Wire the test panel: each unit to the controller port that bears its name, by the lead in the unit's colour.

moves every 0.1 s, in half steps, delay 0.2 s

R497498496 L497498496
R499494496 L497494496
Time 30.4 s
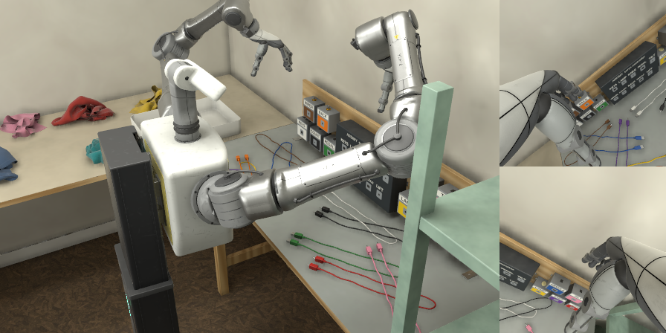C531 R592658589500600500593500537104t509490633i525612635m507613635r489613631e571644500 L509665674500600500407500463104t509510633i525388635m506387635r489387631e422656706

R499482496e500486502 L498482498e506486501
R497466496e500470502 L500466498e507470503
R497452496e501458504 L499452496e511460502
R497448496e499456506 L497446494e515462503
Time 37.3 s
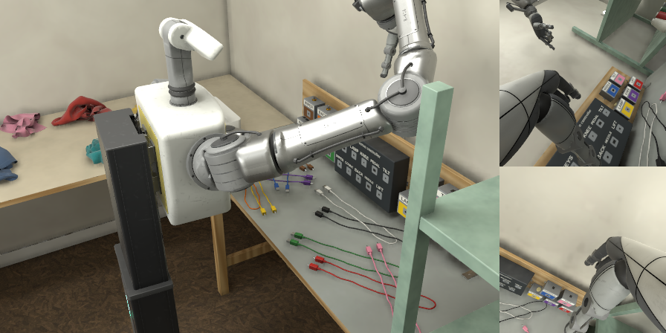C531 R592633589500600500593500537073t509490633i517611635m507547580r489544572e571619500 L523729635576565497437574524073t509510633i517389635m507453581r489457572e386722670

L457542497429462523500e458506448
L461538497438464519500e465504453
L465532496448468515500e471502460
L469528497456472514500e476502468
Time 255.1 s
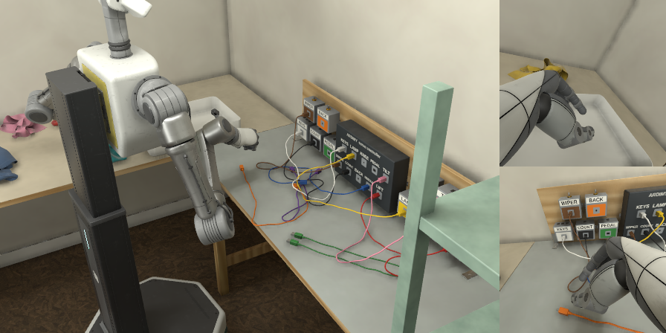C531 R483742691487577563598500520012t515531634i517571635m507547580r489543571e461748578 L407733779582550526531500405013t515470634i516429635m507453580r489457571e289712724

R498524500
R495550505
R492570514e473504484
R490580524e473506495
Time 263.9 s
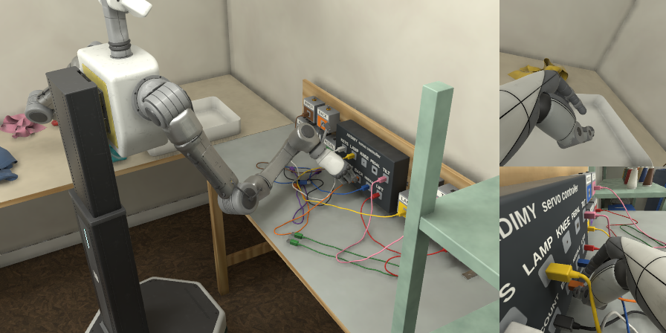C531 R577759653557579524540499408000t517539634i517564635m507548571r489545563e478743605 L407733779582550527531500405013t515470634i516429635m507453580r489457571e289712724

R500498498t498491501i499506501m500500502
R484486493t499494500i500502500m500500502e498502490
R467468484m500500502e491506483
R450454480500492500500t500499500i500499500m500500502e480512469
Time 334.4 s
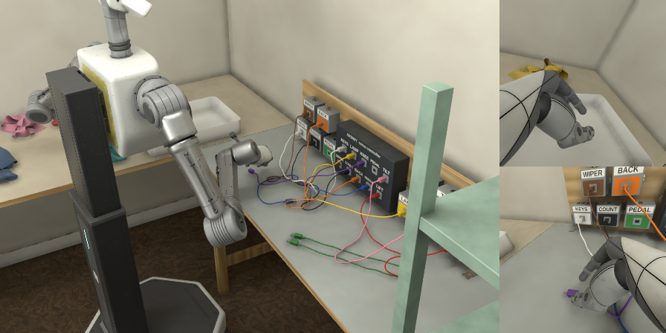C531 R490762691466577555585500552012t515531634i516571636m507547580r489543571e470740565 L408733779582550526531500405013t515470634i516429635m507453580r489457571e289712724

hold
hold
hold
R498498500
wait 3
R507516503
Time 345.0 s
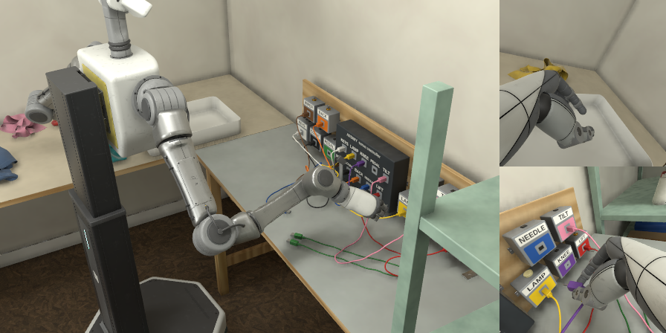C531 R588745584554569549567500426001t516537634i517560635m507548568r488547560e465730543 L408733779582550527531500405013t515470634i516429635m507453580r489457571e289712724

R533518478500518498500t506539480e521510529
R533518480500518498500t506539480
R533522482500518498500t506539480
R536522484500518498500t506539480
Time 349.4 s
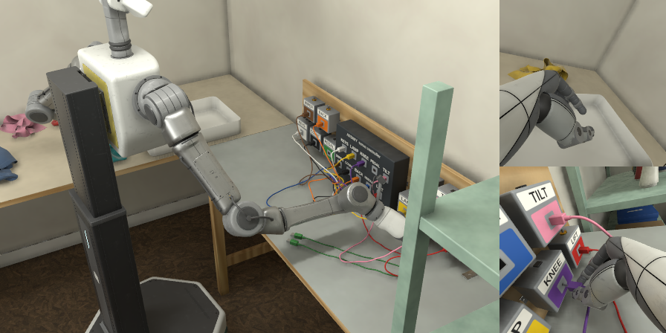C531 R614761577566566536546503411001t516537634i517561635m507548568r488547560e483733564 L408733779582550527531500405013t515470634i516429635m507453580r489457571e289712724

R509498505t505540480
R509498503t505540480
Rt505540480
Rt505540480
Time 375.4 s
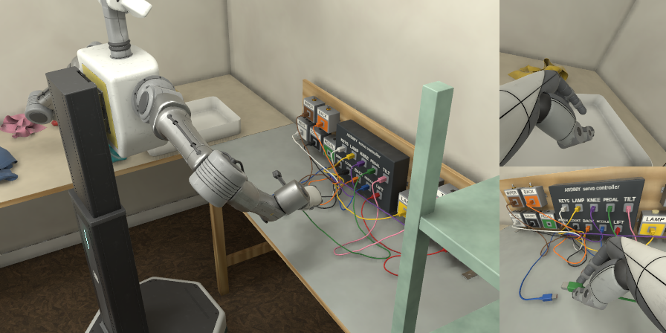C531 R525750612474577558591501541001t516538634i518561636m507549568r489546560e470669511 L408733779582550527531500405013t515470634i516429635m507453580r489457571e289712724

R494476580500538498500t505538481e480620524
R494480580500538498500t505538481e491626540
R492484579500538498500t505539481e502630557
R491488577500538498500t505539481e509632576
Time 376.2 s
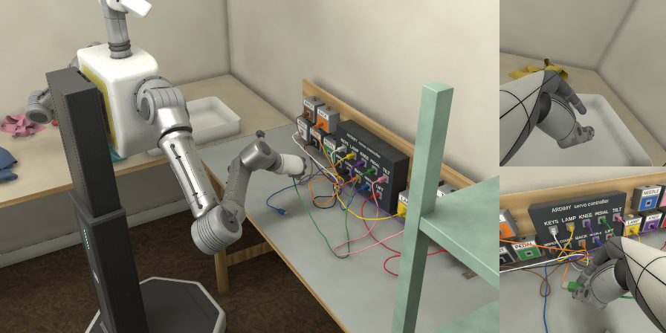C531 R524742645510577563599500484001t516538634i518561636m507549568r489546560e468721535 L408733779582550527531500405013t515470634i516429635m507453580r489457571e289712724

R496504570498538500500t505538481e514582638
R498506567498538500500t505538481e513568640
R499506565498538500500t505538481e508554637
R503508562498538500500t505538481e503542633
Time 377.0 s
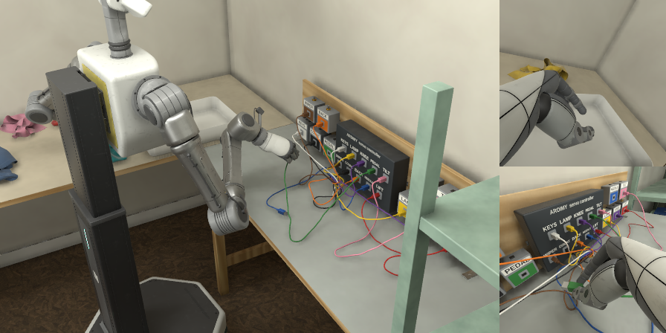C531 R526745673541578547575500434001t516538634i518561636m507549568r489546560e469747592 L408733779582550527531500405013t515470634i516429635m507453580r489457571e289712724

R520516553498538500500t503525490i504476489e478500616
R527518550498538500500t504528489i503471486e498484604
R537520548500536500500t504526489i499472486e508476594
R551524548500530500500t504527489i502471486m500500501r500500501e521472582
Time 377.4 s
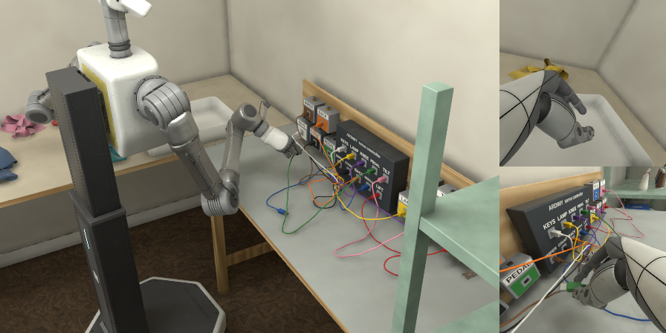C531 R531748685552579533554500416001t517538634i521561636m507549567r489547559e464748618 L407733779582550527531500405013t515470634i516429635m507453580r489457571e289712724

R563528548500522500500t505531486i505468484e531468572
R570530540t506535483i507465481e535468551
R568530531502502500500t506538481i508462478e534472533
R550528518t506538481
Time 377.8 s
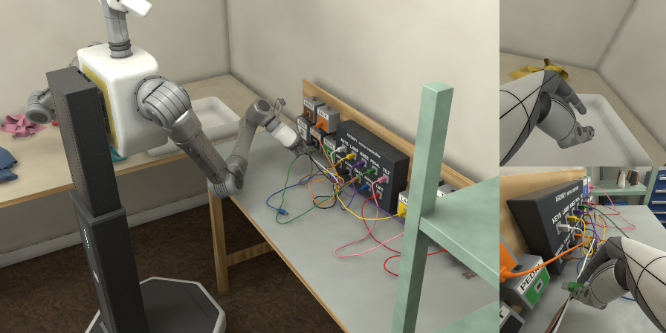C531 R544755695557579523539499408001t516538634i517561636m507549567r489547560e469741633 L407733779582550527531500405013t515470634i516429635m507453580r489457571e289712724

R530524509t506538481
R515514503t506538481
Rt505535483i507465480
Rt504527488i505472486m500500499r500500499
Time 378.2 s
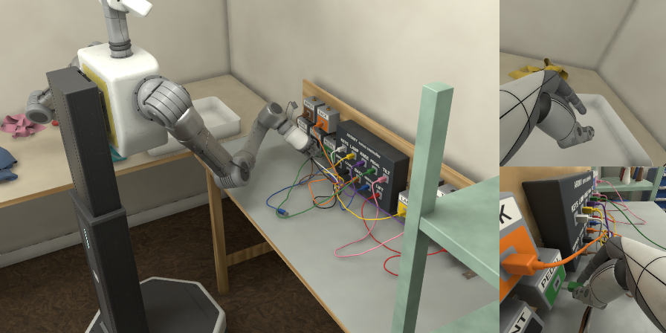C531 R552760698557579524539500408001t517538634i517561636m507549568r489547560e473738636 L407733779582550527531500405013t515470634i516429635m507453580r489457571e289712724

Rt503519493i503479491
Rt503518494i503481492
hold
R499500496m500500501
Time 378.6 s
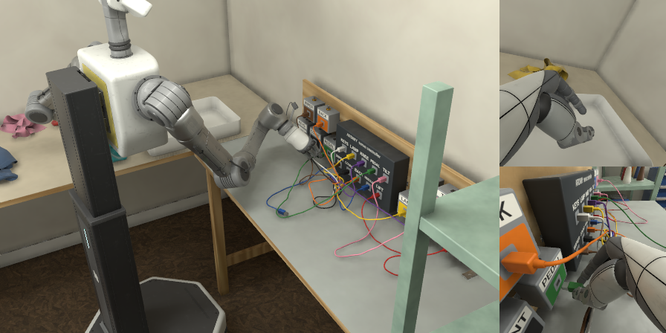C531 R552760698557579524539500408002t516537634i517561636m507549567r489547559e473739636 L407733779582550526531500405013t515470634i516429635m507453580r489457571e289712724

R499500494
hold
hold
hold
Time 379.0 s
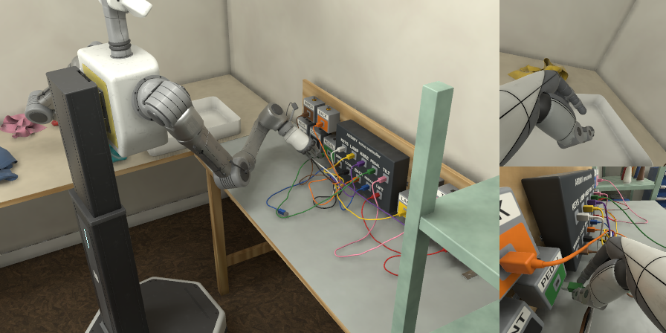C531 R552760698557579524539500408002t516537635i517561636m507549568r489547559e473739635 L407733779582550526531500405013t515470634i516429635m507453580r489457571e289712724

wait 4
R508498499
R514496498502502500500
R512496500
R508496501
R506498501
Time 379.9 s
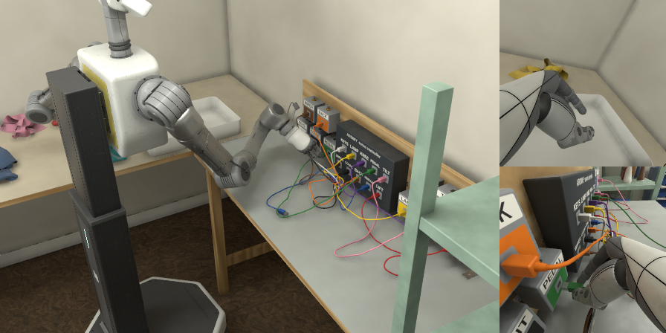C531 R554760698557578524539500408002t516537635i517561636m507549568r489547559e474738636 L407733779582550526531500405013t515470634i516429635m507453580r489457571e289712724

R504498501
R502498500
R504500497
R506500499
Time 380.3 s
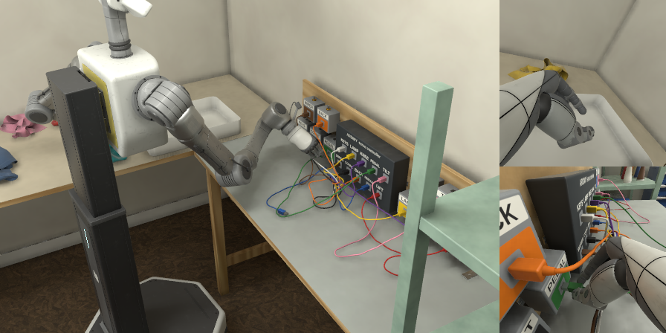C531 R555760699557578524539500408002t516537635i517561636m507549568r489547559e474737637 L407733779582550526531500405013t515470634i516429635m507453580r489457571e289712724

R508500501
Rt505524491i504479491r500500501
R504500499t505528489i505475489
Rt506532486i506472486
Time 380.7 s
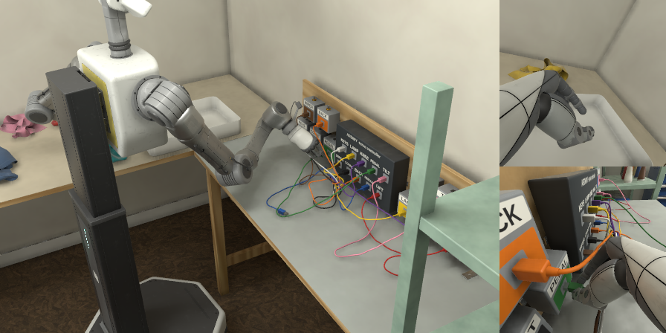C531 R556760699557579524539500408002t516536635i517561635m507549568r489547559e475737637 L407733779582550527531500405013t515470634i516429635m507453580r489457571e289712724

Rt506535484i507468483
Rt507540480i508463479
R509500503t505540480i508462478
R513500506t505540480
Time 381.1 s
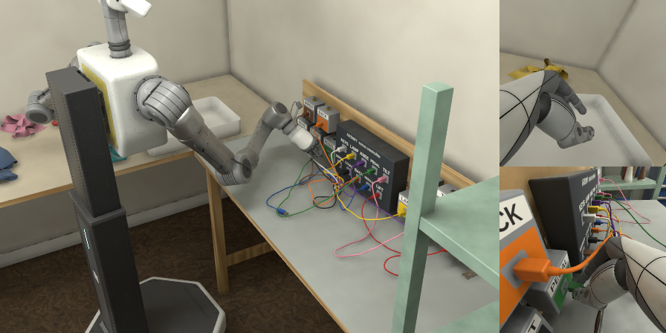C531 R556760699557579524539500408001t516537634i517561635m507549568r489547560e475737637 L407733779582550526531500405013t515470634i516429635m507453580r489457571e289712724

R513502506t505540480
R511502504t505540480i508461477
Rt505540480
R513502502t505540480
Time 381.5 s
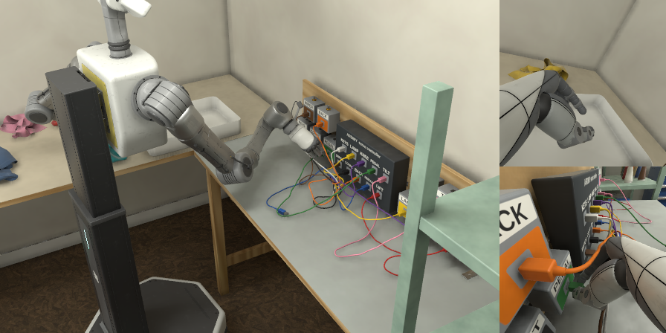C531 R557760700557579524539500408001t516538634i517561636m507549568r489547560e475736638 L407733779582550527531500405013t515470634i516429635m507453580r489457571e289712724

R515502503t505540480
R517500507t505540480
R517502507t505540480
Rt505540480
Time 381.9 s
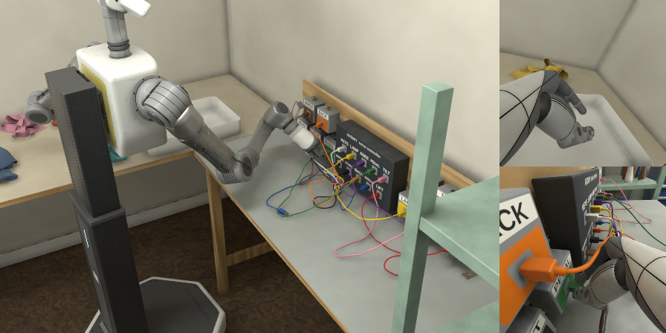C531 R557760700557579524539500408001t516538634i517561636m507549568r489547560e476735639 L407733779582550527531500405013t515470634i516429635m507453580r489457571e289712724

R504500499t505540480
R499498494t505540480
R497498494t505540480
Rt505540480
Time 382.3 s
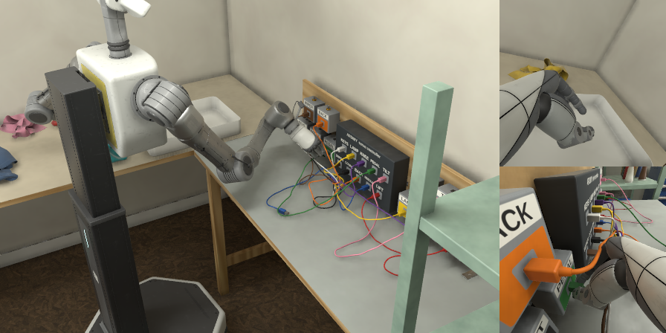C531 R558760700557579524539501408001t516538634i518561636m507549568r489547560e476736638 L407733779582550527531500405013t515470634i516429635m507453580r489457571e289712724

Rt505540480
Rt504534485i506467483
Rt503530488i505471486m500500499r500500499 L496498499500502500500
Rt502522492i503479491m500500502r500499502 L483498509499508504500
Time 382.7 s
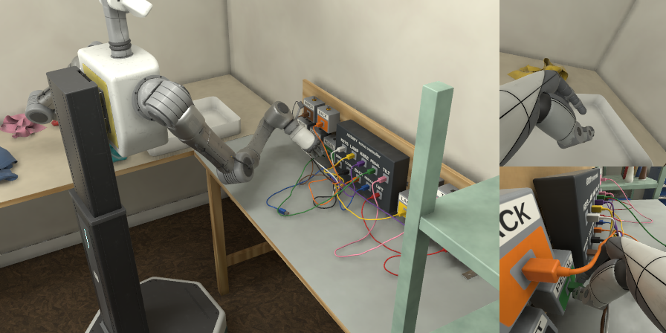C531 R557760700557578524539501408001t516538634i518561636m507549568r489547560e476736638 L408733779582550527531500405013t515470634i516429635m507453580r489457571e289712724

R502498498t500506497i500496497m500498508r500497507 L469496520499516508500
Rt499495500i499508500m500499508r500498507 L460494527498526511500
R502498498t499493500i499510500m500499509r500497508 L459494530496532513500e459400519
Rt499493500i499510500r500499505 L462494529498534514500e467402522
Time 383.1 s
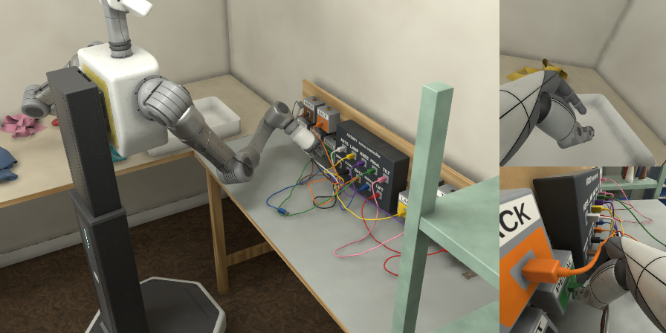C531 R558760700557578524539500408002t516536634i517562635m507547573r489545565e476736638 L403733782582554519522500403013t515470634i516429635m507453580r489457571e282698727

R497494494t499496500i499504500 L466494526501534516500e479406528
R481480483500498500500t500499500m500500502 L466494524501534516500e486412527
R462464470498496502500t500501500i500499500r500500501 L466494524502532514500e492420526
R448458446495492509500e486526454 L466494524502532514500e499424531
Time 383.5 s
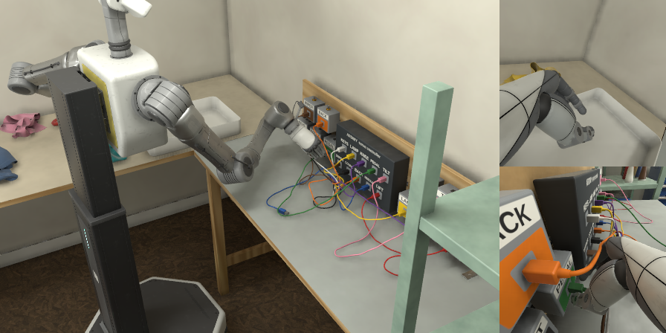C531 R557759700557578524539500408014t515529634i516572635m507547579r489543571e475737637 L395733788577563497496500400013t515470634i516429635m507453580r489457571e277677732

R442462425495486515500e485530438 L466494526503534516500
R445474416493486516500e480532434 L468492526504532513500
R451482417492488514500e479528437 L472490525508528509500
R450490413492488512500 L466496524506524509500e507476515
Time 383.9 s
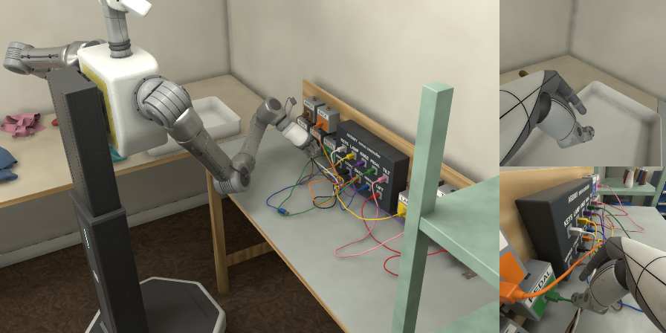C531 R546751688549583526546501411013t515530634i516571635m507547580r489543571e471743625 L387732793567571480471499404013t515470634i516429635m507453580r489457571e278661739

R449494405492488512500e456528437 L461500523504518509500e503500504
R448500400492490512500e439530444 L470500515501512508500e500510498
R447504398492490512500e433528443 L485498507
R449510397492492510500e438522434
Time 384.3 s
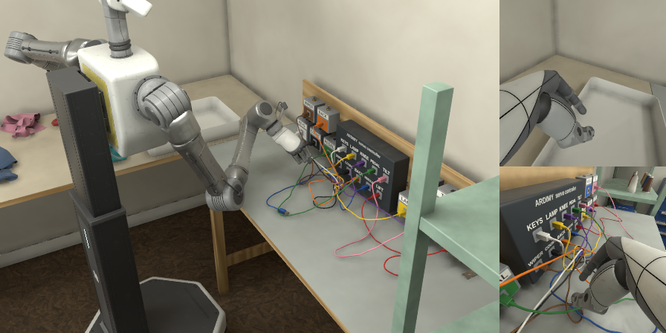C531 R535749669540588526554501416013t515530634i516571635m507547580r489543571e462750611 L380732798558576472457500410013t515470634i516429635m507453580r489457571e278660740

R452516399492492510500
R452520399494492509500
R452524399493492507500e443504407
R452526401493494507500e424502416
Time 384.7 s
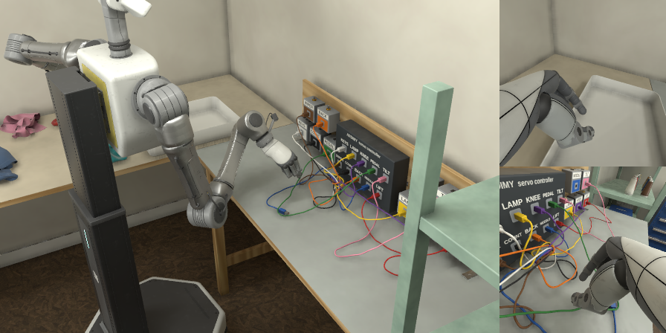C531 R524752648531592524559500420013t515530634i516571635m507547580r489543571e449753594 L379732799557577471455500411013t515470634i516429635m507453580r489457571e278660740

R452530403493494507500e408496427
R453536405495494505500e401490424 L500498498
R453540405495496505500e392482430
R453544405495496505500e394472429
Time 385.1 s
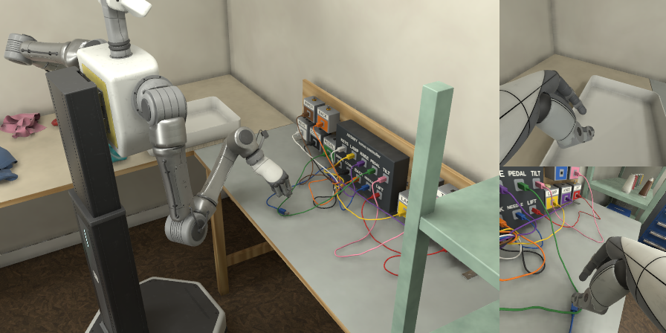C531 R513758627525594521564500423013t515530634i516571635m507547580r489543571e430752576 L379732799557577471455500411013t515470634i516429635m507453580r489457571e278660740

R455548408496496503500e404460417
R456554410496496503500e413450412
R456556414496496503500e419442419
R457560416496498503500e424438428
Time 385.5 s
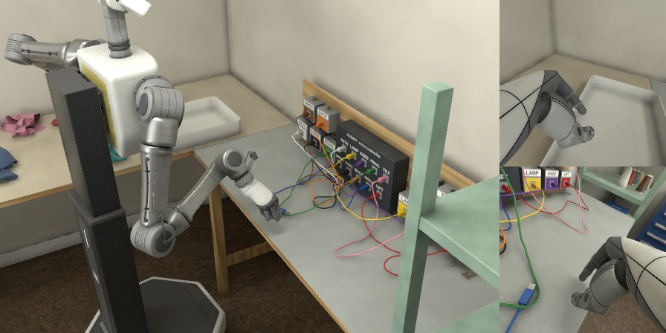C531 R503768607522596519566500425013t515530634i516571635m507547580r489543571e410744559 L379732799557577471455500411013t515470634i516429635m507453580r489457571e278660740

R457564418498498502500e430438437
R461560428e441446452
R468552443e456458467
R479538463e473474483
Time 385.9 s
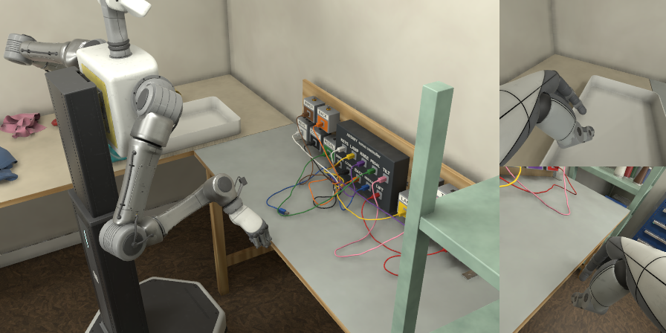C531 R493781589519596518568500427013t515530634i516571635m507547580r489543571e395731545 L379732799557577471455500411013t515470634i516429635m507453580r489457571e278660740

R493516483e489488496
hold
R502500500
hold
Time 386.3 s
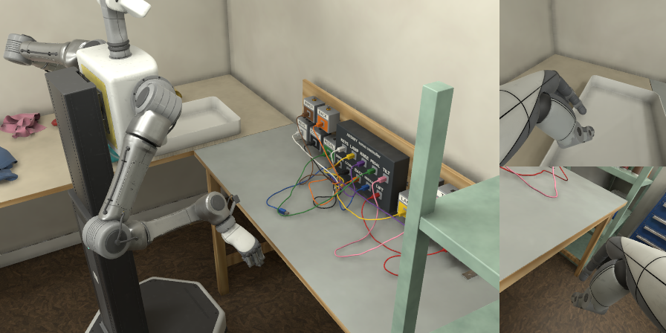C531 R490788583520596518568500427013t515530634i516571635m507547580r489543571e391728543 L379732799557577471455500411013t515470634i516429635m507453580r489457571e278660740

hold
hold
R504502501 L504500499
hold
hold
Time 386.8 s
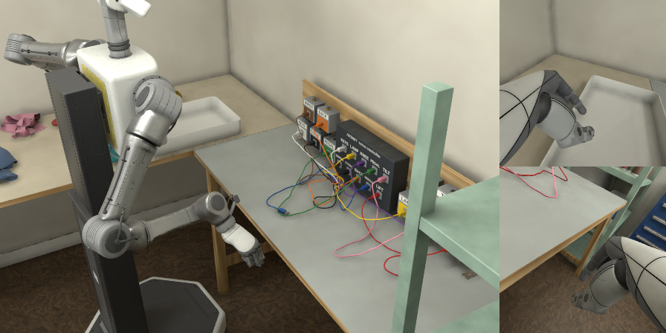C531 R490788583520596518568500427013t515530634i516571635m507547580r489543571e391728543 L379732799557577471455500411013t515470634i516429635m507453580r489457571e278660740

hold
hold
B500496499
B500490497
B501482495
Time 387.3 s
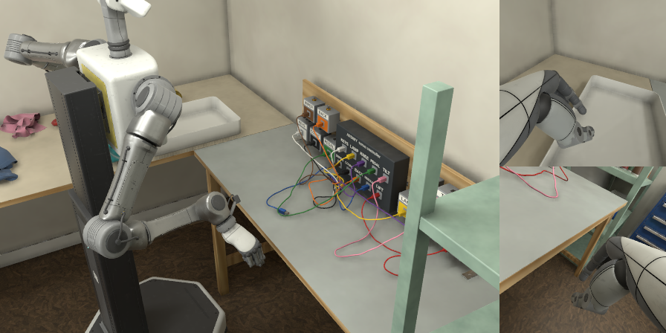C531 R490788583520596518568500427013t515530634i516571635m507547580r489543571e391728543 L379732799557577471455500411013t515470634i516429635m507453580r489457571e279660740

B501476494
B501469492
B501463490
B502457488
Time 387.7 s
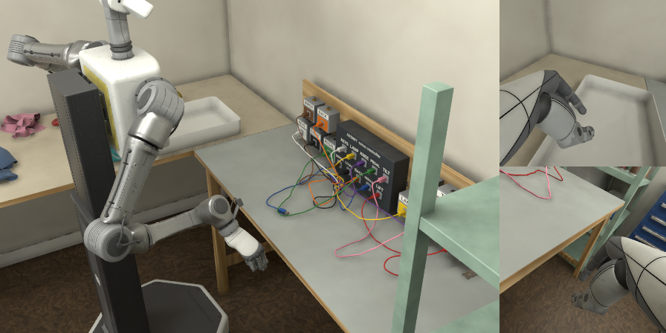C531 R494788574520596517567500426013t515530634i516571635m507547580r489543571e395728534 L386732792557577470454500411013t515470634i516429635m507453580r489457571e286660734

B502452487
B502446486
B502442485
B502438483
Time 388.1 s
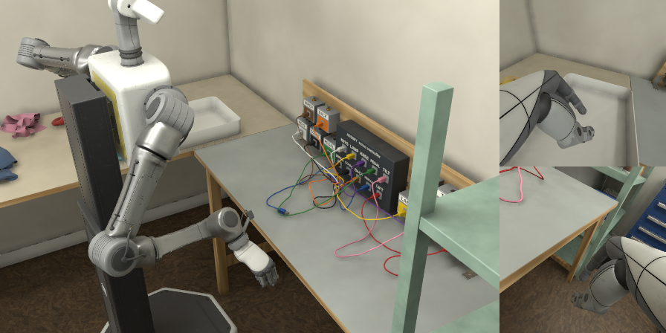C531 R502788555521596517564500423013t515530634i516571635m507547580r489543571e403728517 L403733776556577468451500413013t515470634i516429635m507453580r489457571e301660721

B501434482
B501432482
B502429481
B502428480
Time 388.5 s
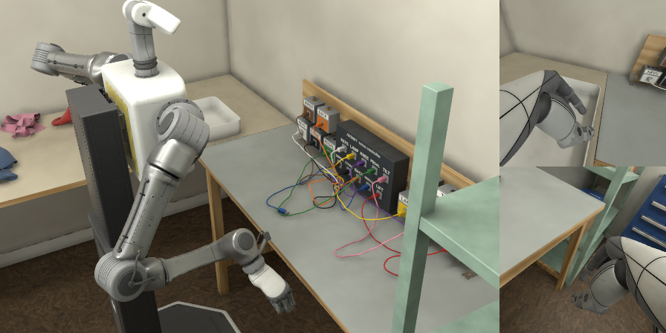C531 R513788526521596516560500420013t515530634i516571635m507547580r489543571e412728493 L425733752554577465446500416013t515470634i516429635m507453580r489457571e321660702

B502426480
B502426480
B502427481
B502429481
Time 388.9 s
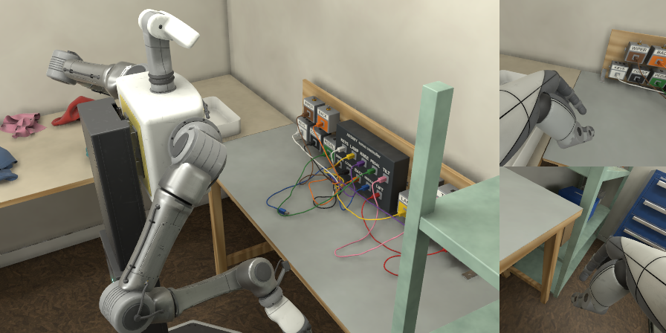C531 R524788493522596514555500417013t515530634i516571635m507547580r489543571e421728466 L449732724552577462441500419013t515470634i516429635m507453580r489457571e343660679

B502430481
B502433482
B502435483
B502439484
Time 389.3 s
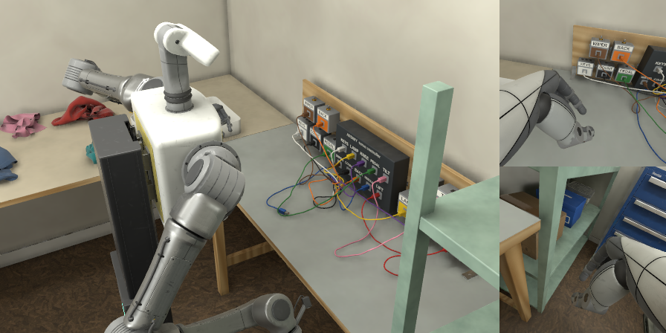C531 R532788459523596513550500414013t515530634i516571635m507547580r489543572e428728439 L471732694550577460437500422013t515470634i516429635m507453580r489457571e362660657

B501444485
B501449486
L498500502 B501453487
B502459489
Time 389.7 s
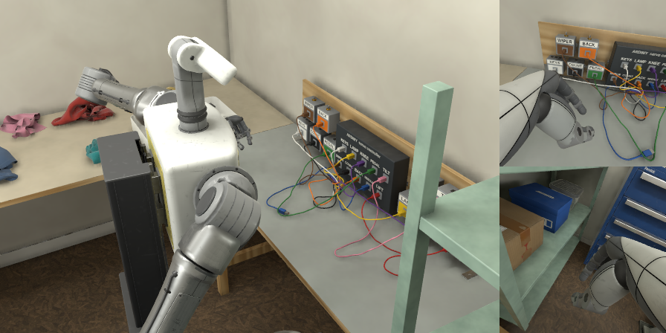C531 R538788431523596512546500411013t515530634i516571635m507547580r489543572e432728416 L488732668548577457433500425013t515470634i516429635m507453580r489457571e376660637

B501465491
B501472492
B501478494
B501485496
